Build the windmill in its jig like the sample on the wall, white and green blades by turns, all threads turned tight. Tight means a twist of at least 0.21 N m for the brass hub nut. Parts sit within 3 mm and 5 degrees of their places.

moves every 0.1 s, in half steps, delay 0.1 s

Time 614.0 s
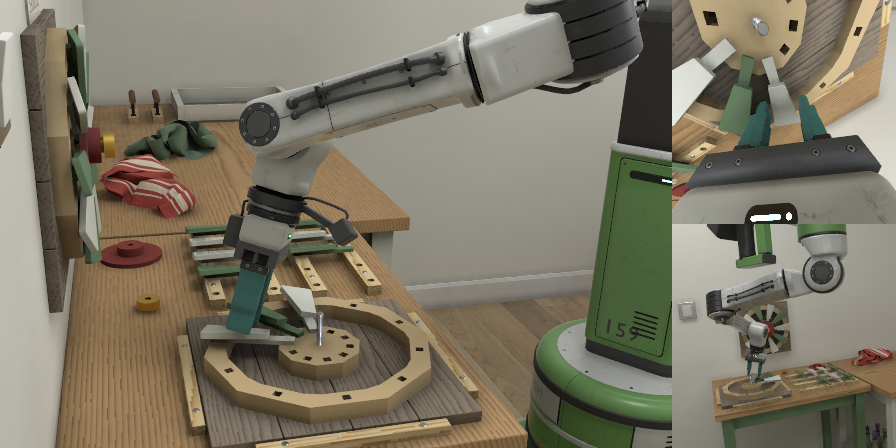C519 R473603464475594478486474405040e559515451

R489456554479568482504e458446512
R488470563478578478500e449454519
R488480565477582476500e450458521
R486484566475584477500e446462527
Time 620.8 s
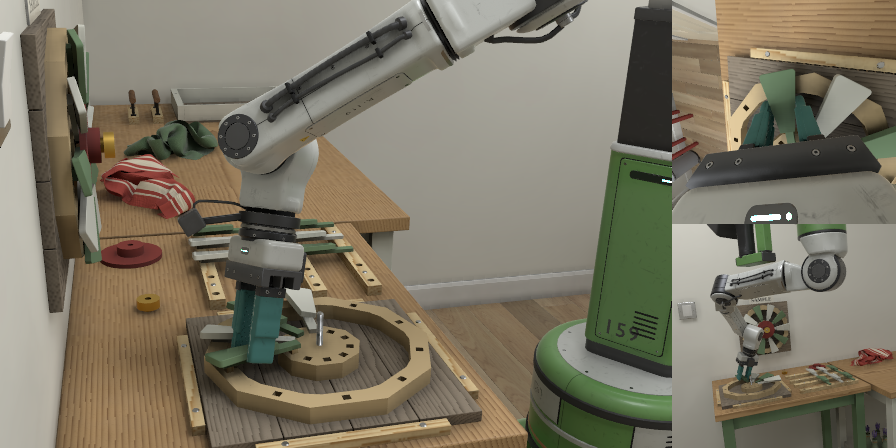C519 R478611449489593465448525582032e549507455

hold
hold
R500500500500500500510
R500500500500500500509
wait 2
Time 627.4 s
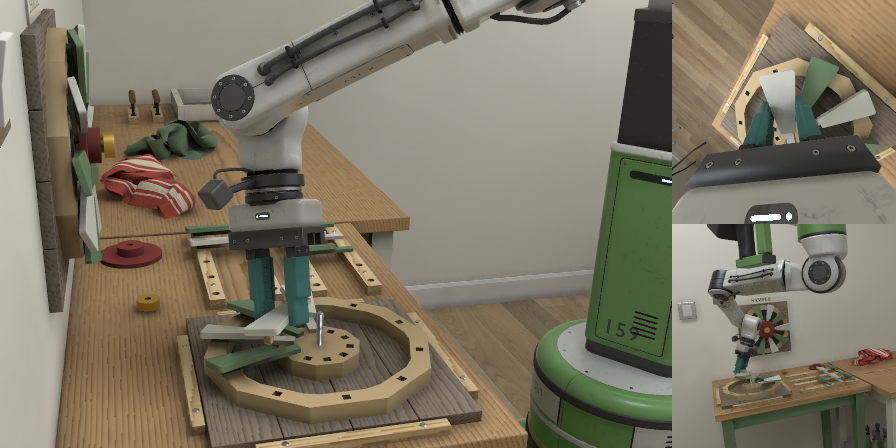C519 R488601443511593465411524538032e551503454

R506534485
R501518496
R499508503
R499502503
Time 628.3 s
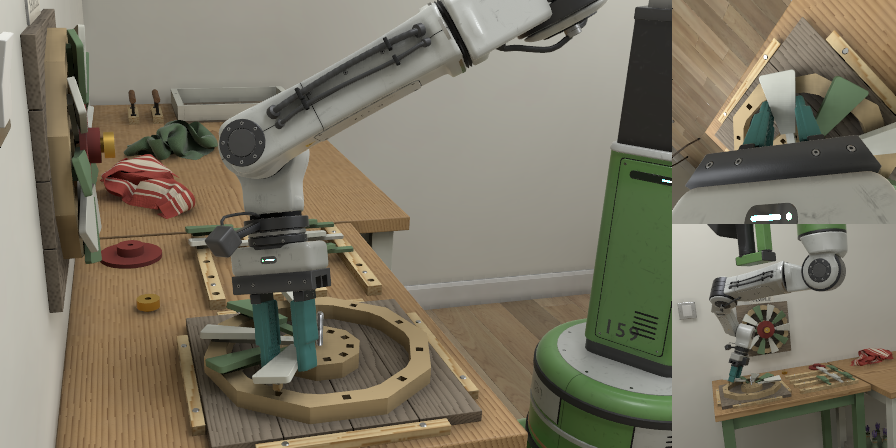C519 R489607440511593466410524535032e551507454

R501506502
R498512501
R500514500
R500516500
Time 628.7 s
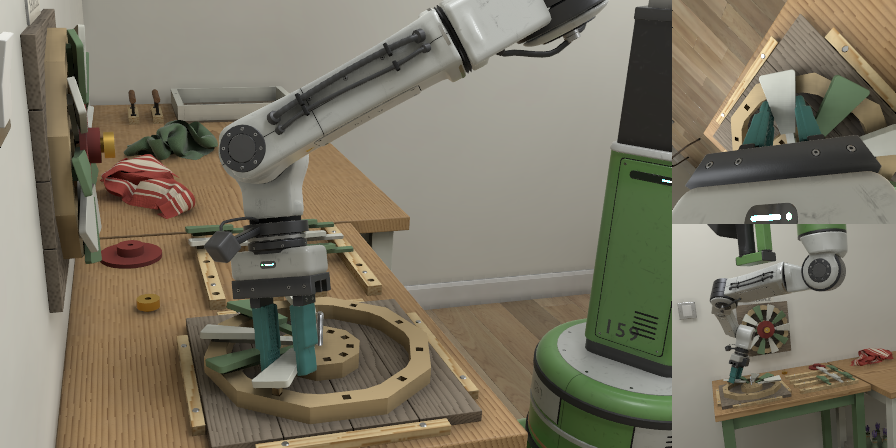C519 R489609440512593466410524536032e550508455

R501514502
R501508502
hold
hold
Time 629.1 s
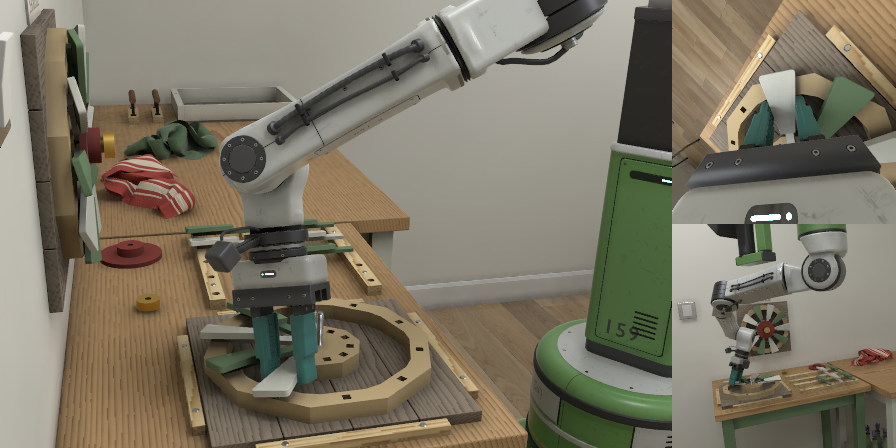C519 R489612440511593466410524536032e550510455

hold
R501500502502500499510
R501500502502500499509
hold
R501500502500500500500
R500500500
hold
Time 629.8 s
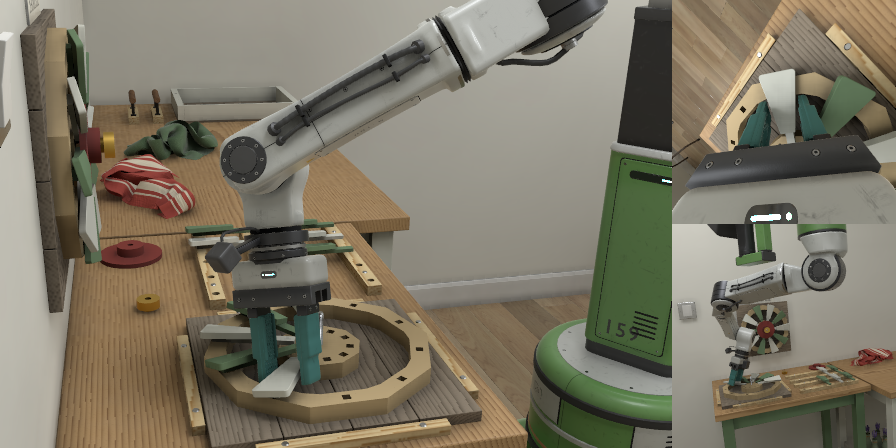C519 R489612440511593466410524536040e550510455

R498494501
R498482501
R499464504
R501446510500502500500
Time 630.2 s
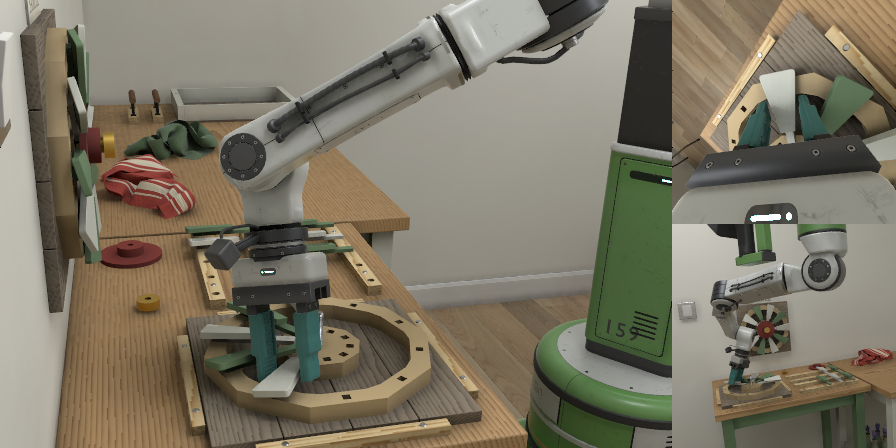C519 R489610440511593466410524536041e550509455

R503436533502510499500e509444490
R504438568504518499500
R506448599504524499503
R505460614504528499500
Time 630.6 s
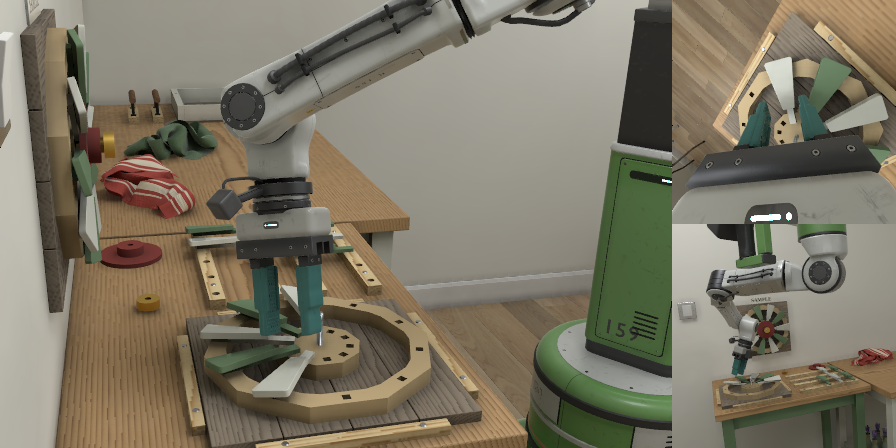C519 R489597451508594466414523545041e552497453

R505474623504530499500e479472511
R506480625504530499500e465474520
R505486627502532499500
R505494627502532499500
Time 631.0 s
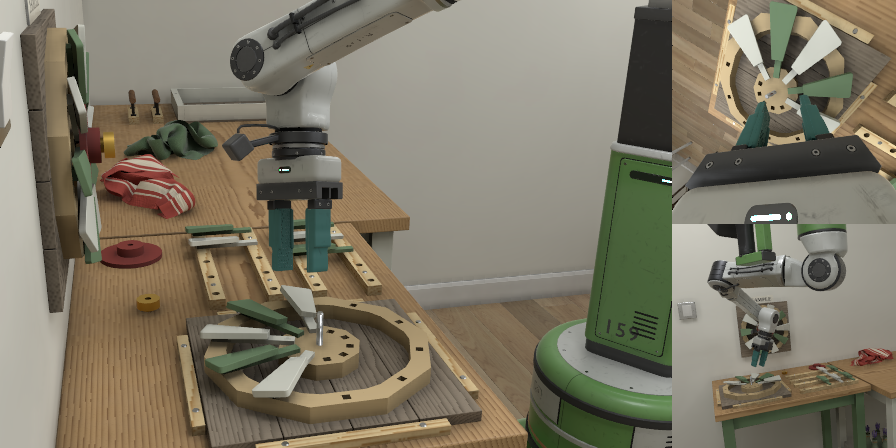C519 R490591477501595467426523563044e546491457

R505496627502532499500
R507502626502532499500e440504541
R507506626500532500500e431506553
R505510627500532500500
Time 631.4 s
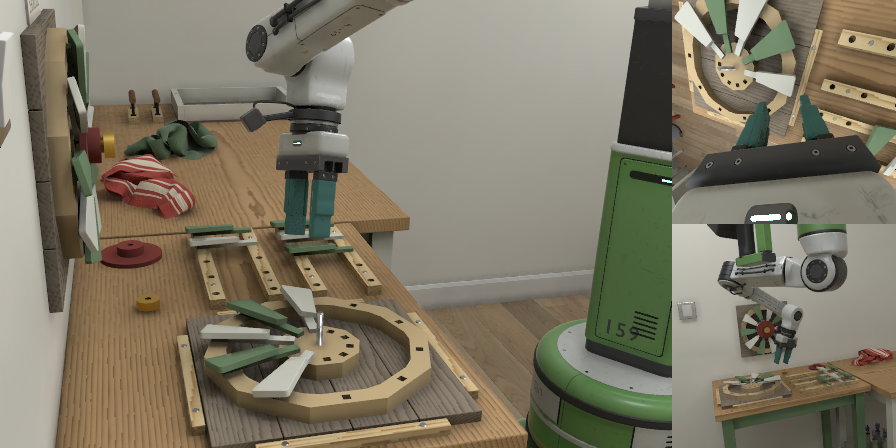C519 R491591504493595469443522579044e533492466

R505518627500532500500
R505524623498530501500
R505534616498528501500e433536582
R505544604497526499500e440540584
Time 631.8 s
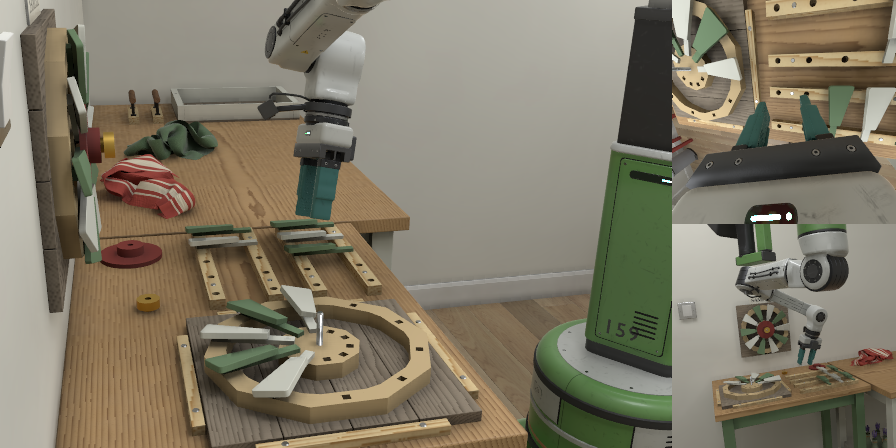C519 R493595531486594470463523590044e518499482

R503548579498520501500
R501548548500512500500
R501536523500506500500
R500522506
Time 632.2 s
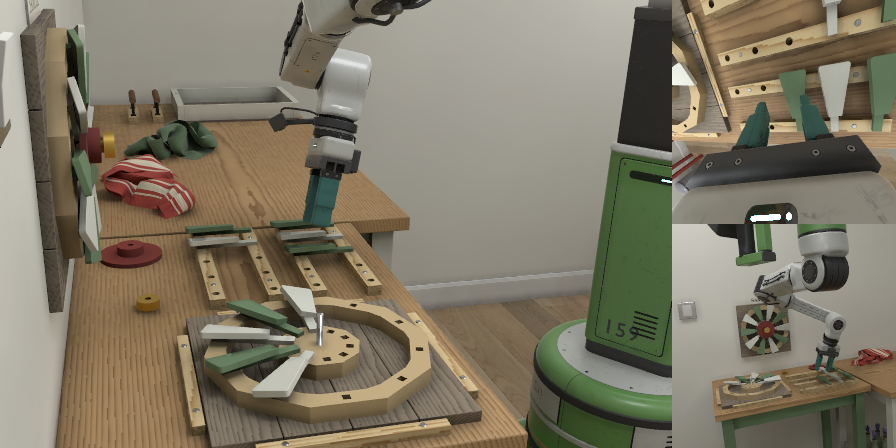C519 R493605545483594471474524594044e512507493

R501510502
hold
hold
hold
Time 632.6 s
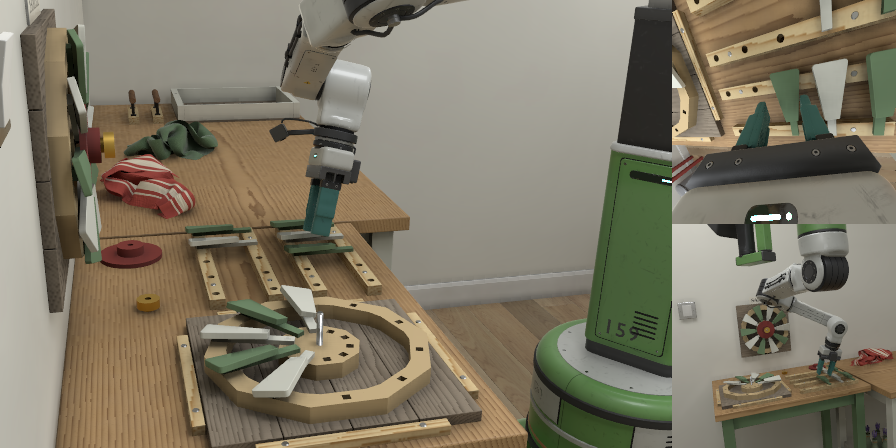C519 R493607546482594471475524594044e512508493

R499508498
R499520498
R499534498
R502540499500500500466
R499530498
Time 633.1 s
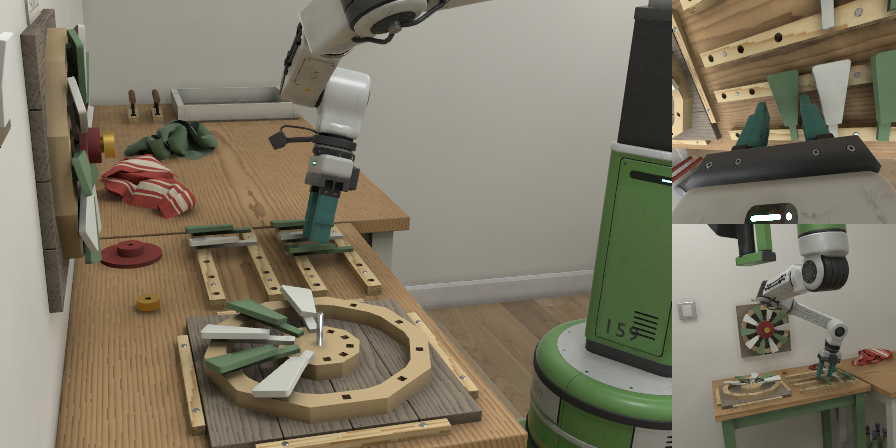C519 R493613546482594471475524594044e512513494

R500518500
hold
hold
hold
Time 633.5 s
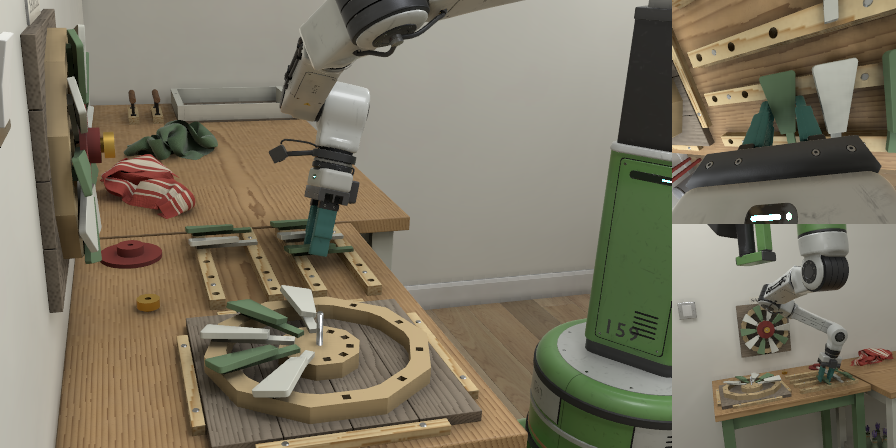C519 R493616545482594471475524594032e512514494

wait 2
R501490502
R502476499e498476494
R501452496500498500500
R502434487500494500500
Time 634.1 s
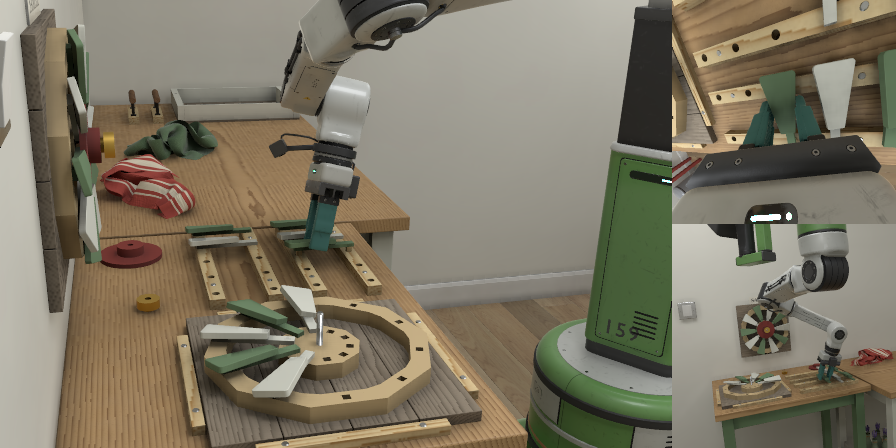C519 R493611545482594471475524594032e512510493

R504424454500480500500
R507426420500466500500
R510438393500456500500e555448418
R513452382500450500500
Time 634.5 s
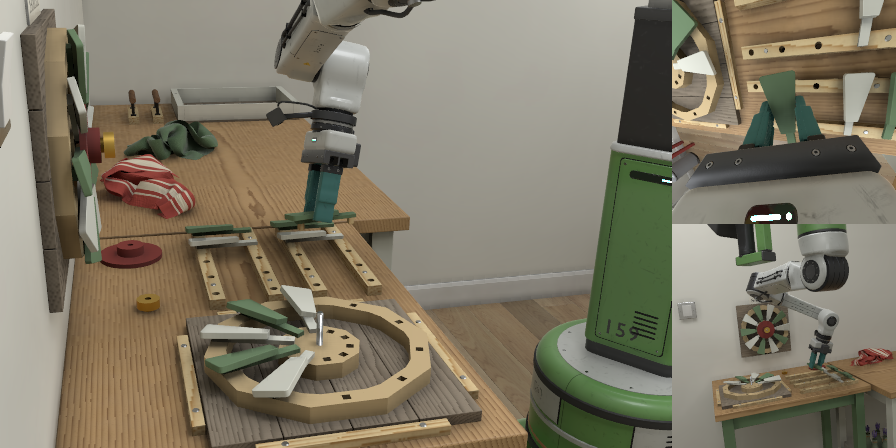C519 R494597533487594469459524588032e517502484

R512466373499446498500
R513476371499446498500e578474425
R513482369500446500500e581480433
R513486371500444500500e578486442
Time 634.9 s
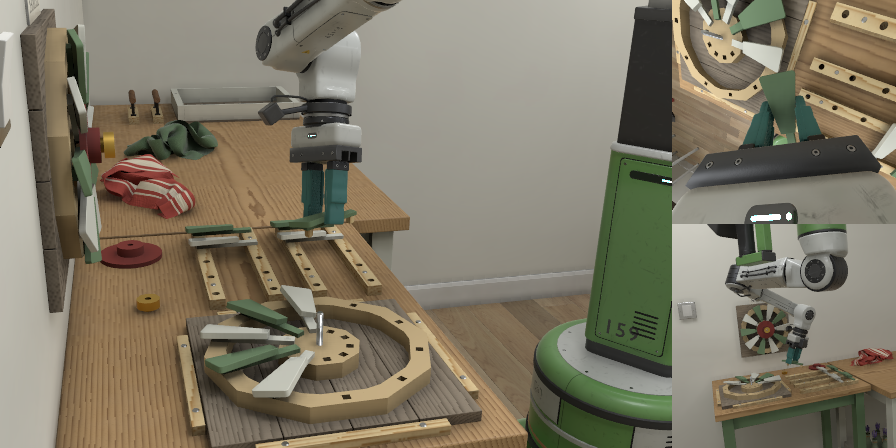C519 R497590503503594467425524561032e537493463

R513492369500444500500e571492453
R511498370498446501500
R513506371498446501500
R514512373500444500500
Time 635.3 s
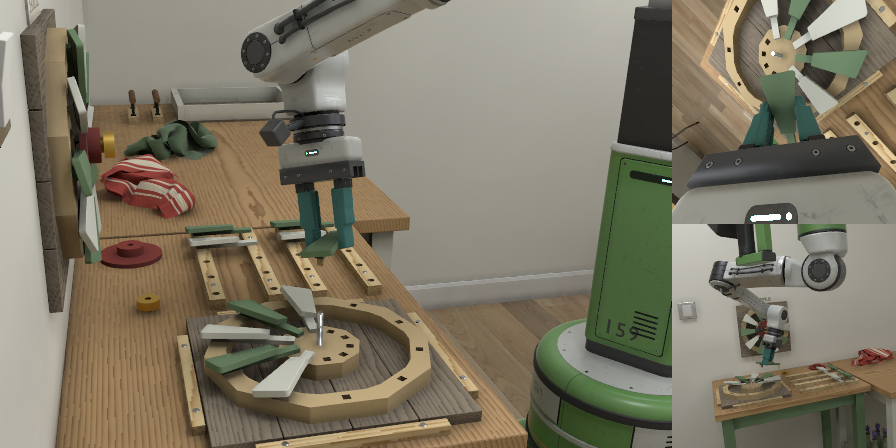C519 R499589478514594470408524531032e548492456

R512520373500446500500e540522480
R509530377500448500500
R509542389498452501500
R509554406498458501500
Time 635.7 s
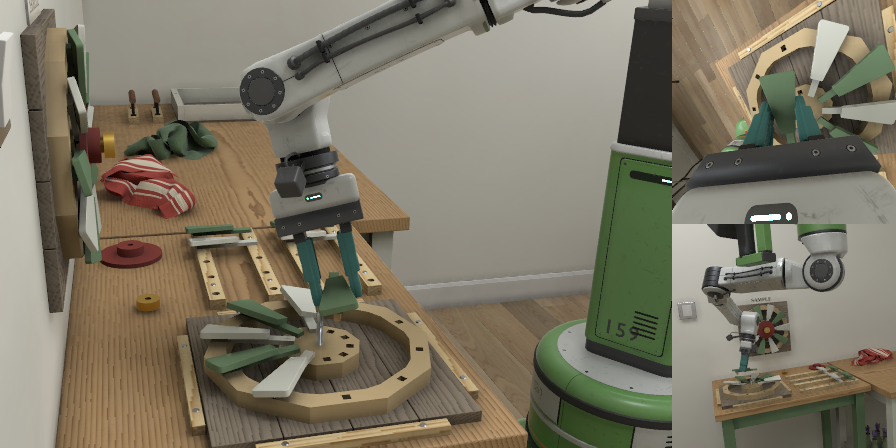C519 R502594451526594478403524492032e558498451

R505556439498474501500
R502552470498488501500
R499536492
R499518498500500500500
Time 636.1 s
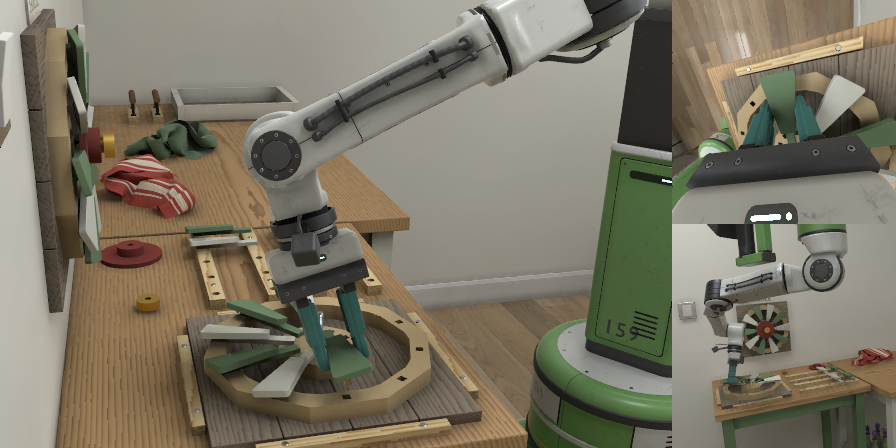C519 R503606440529594482406524475032e558510451

R499506503
hold
hold
R500498500
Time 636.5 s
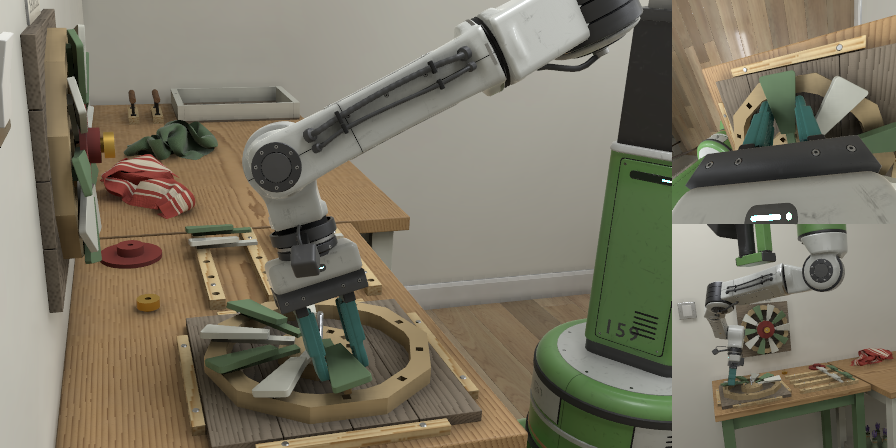C519 R503607440529594482406524475032e558511451

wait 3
R500500500500502500500e496494501
R500506500
R500512500
R500516500
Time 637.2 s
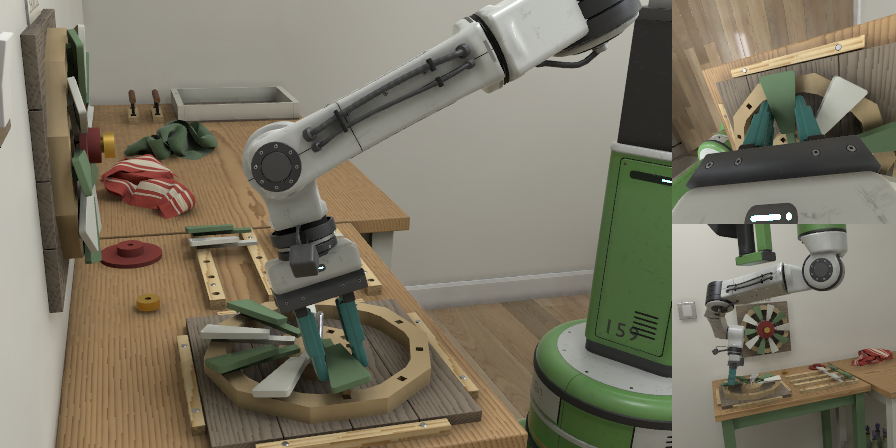C519 R503608440529594482406524476032e557510452

R500514500
R500512500
R500508500
hold
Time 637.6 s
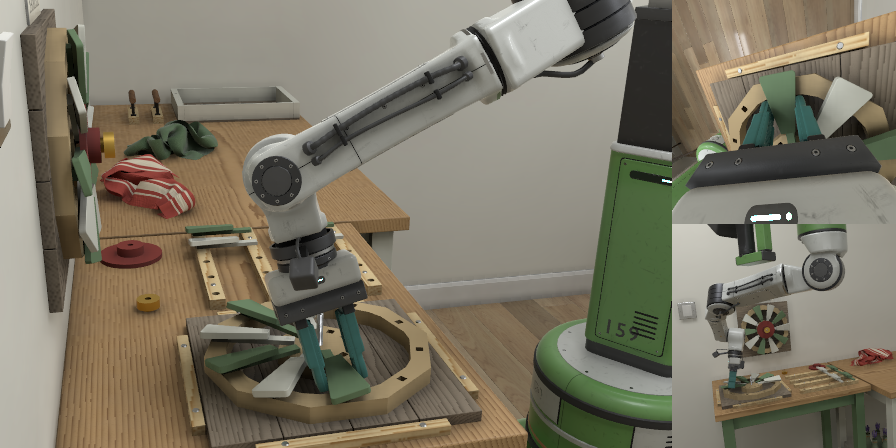C519 R503611440529594482406524476032e556513452

hold
R500500500498500501510
R500500500498500501508
R500500500500500500500
hold
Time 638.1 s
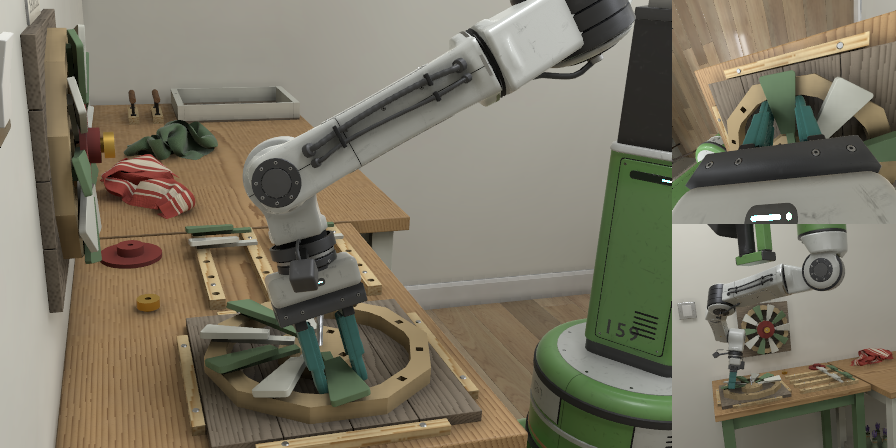C519 R503611440529594482406524476032e556513452

hold
hold
R500498500
R500486500
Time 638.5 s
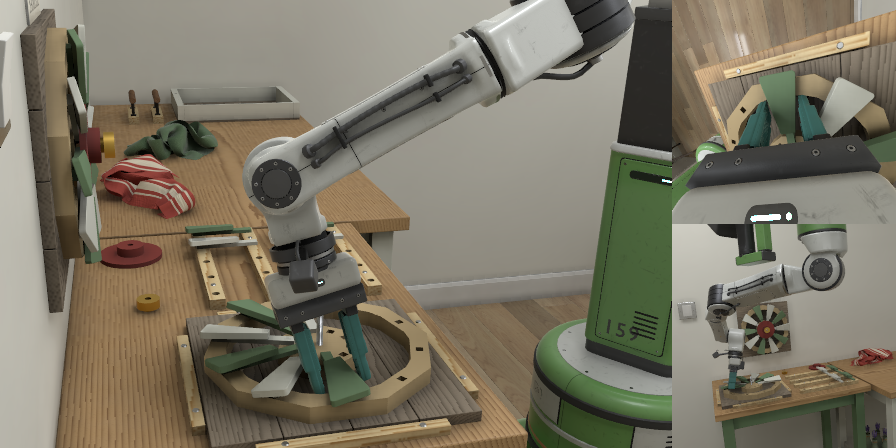C519 R503611440529594482406524476040e556513452

R499470503
R494454515501506502500
R487446532503512501500e504456494
R473450564505526503500e492456501
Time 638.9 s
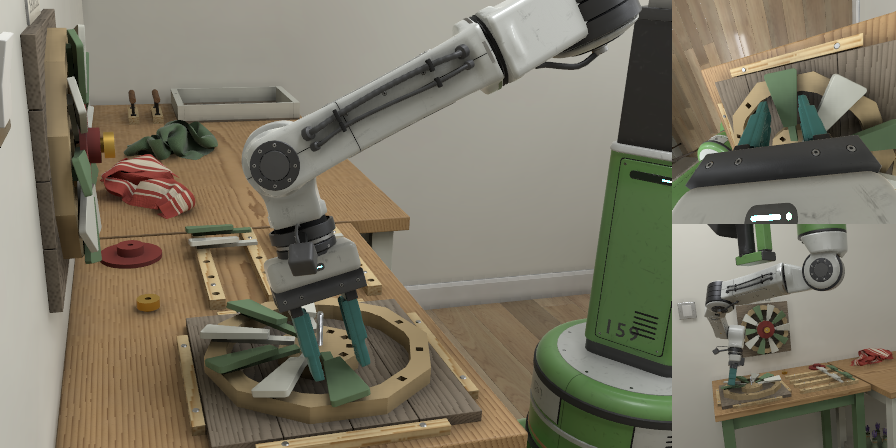C519 R502604442527594481405523479040e558507451

R458458594508538504504e479464507
R450470614506546506500e467476513
R446478622506548506500e453484522
R445484626506550504500e443490530
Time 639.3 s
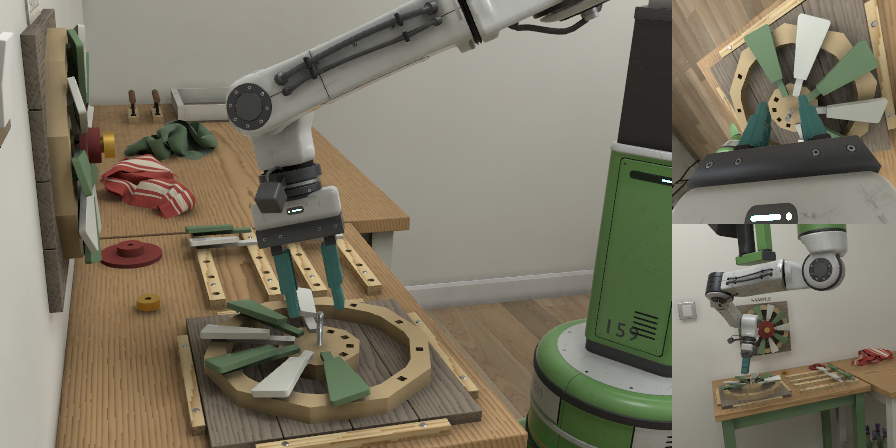C519 R493596462518596479402520508040e551501454

R445490626504550505500e436492536
R445494626502552506500
R445494626499552504500
R445498626499550503500e425504559
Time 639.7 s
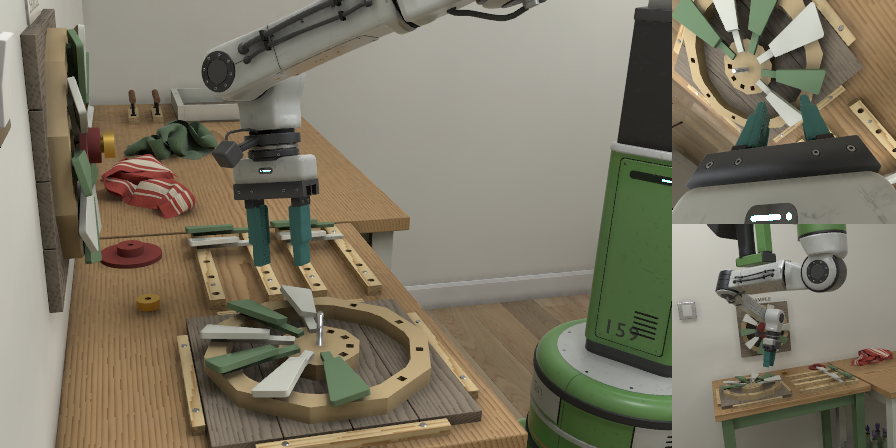C519 R481594489506597476412516544044e536500463

R445502624497550503500e425502565
R445506624495550504500e424508576
R445510626495550504500e427510584
R445512624493550504500e433510588
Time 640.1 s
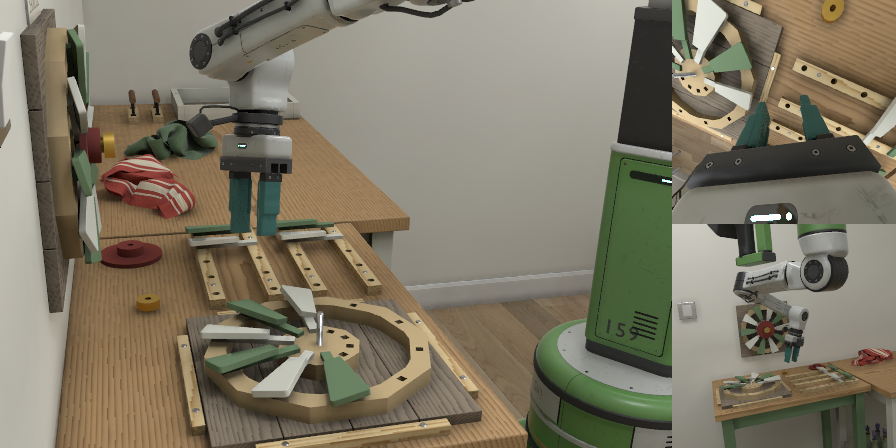C519 R469595516495596473434517573044e520502479

R446516622491550503500e436514598
R449526617490548501500e443524601
R454532606490542501500e453524598
R465536579492530503500
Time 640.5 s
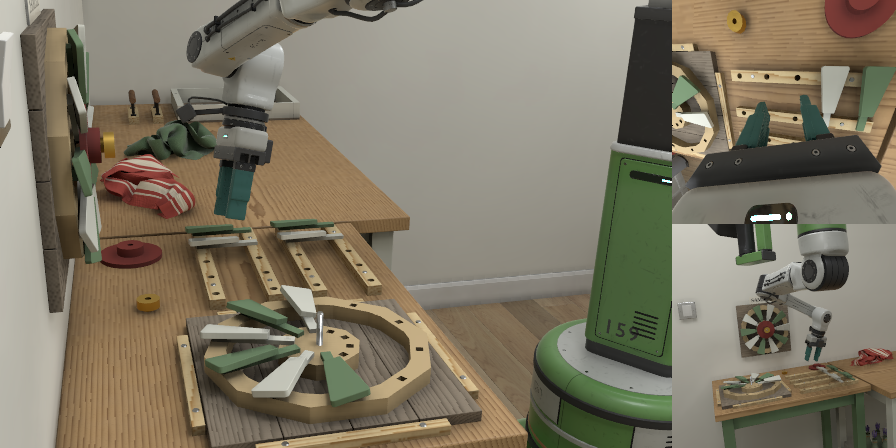C519 R458600541483594471464522591044e508506501

R479538549496520501500
R490528520
R496518508
R501508502
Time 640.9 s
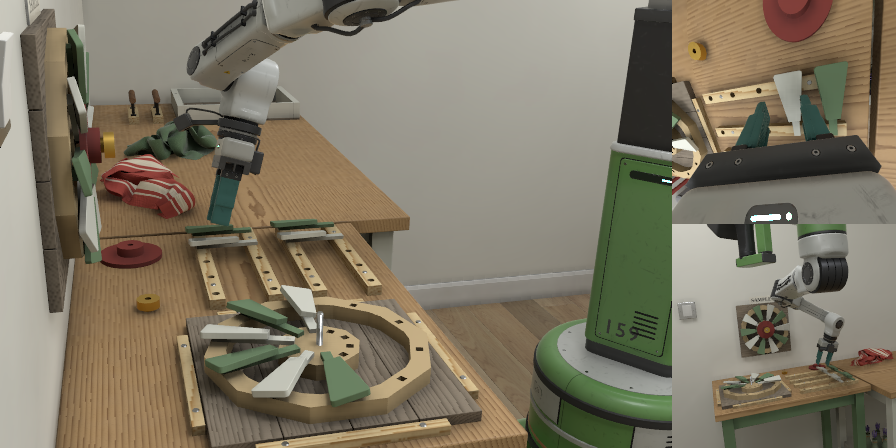C519 R454607551479593470475524594044e505511508

hold
hold
hold
R501508497
R501520497
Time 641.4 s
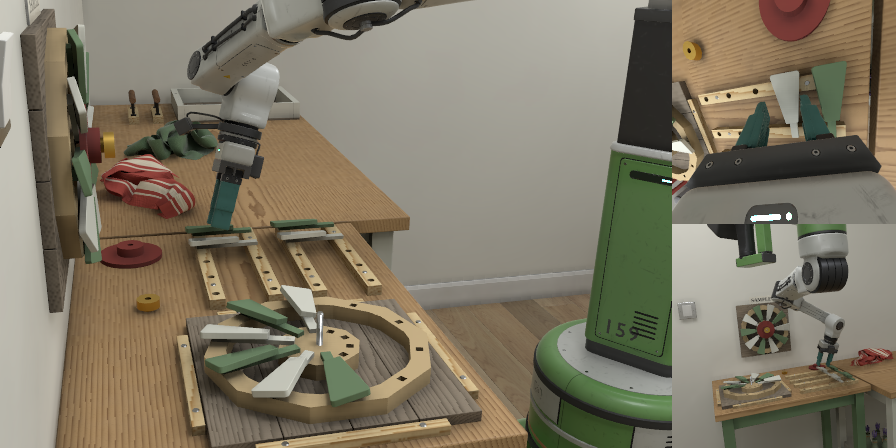C519 R454607551479593471475524594044e505512508

R501532497
R501538497498500501466
R502530499
R500518500
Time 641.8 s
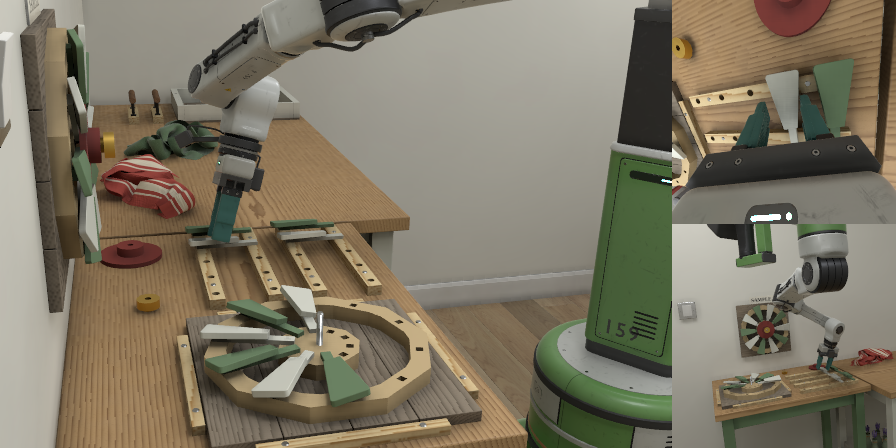C519 R454614550479593470475525594044e506515509

hold
hold
hold
hold
